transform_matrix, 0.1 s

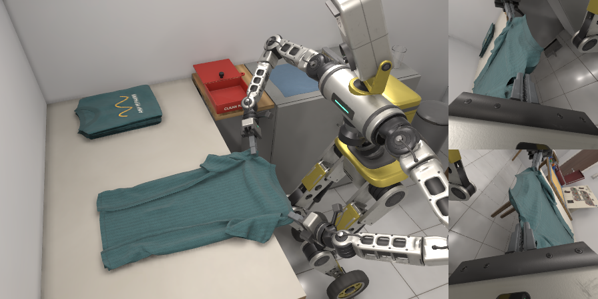R 328 -169 805, 26 88 -41, 48 25 84, 4. L 330 157 806, 25 -88 -40, -47 25 -84, 4. Base. Camera 770 739 1748, -24 -69 -68, -94 34 -1
right matrix: -0.839 0.480 0.257 0.328 0.412 0.253 0.875 -0.169 0.355 0.840 -0.410 0.805; gripper: 0.004
left matrix: -0.845 -0.474 0.249 0.330 -0.402 0.254 -0.880 0.157 0.353 -0.843 -0.405 0.806; gripper: 0.004
base: 0.000 0.000 0.000

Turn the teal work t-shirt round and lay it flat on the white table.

right matrix: -0.839 0.481 0.256 0.328 0.413 0.254 0.875 -0.169 0.355 0.839 -0.412 0.805; gripper: 0.000
left matrix: -0.845 -0.474 0.249 0.330 -0.403 0.255 -0.879 0.157 0.353 -0.843 -0.406 0.805; gripper: 0.003
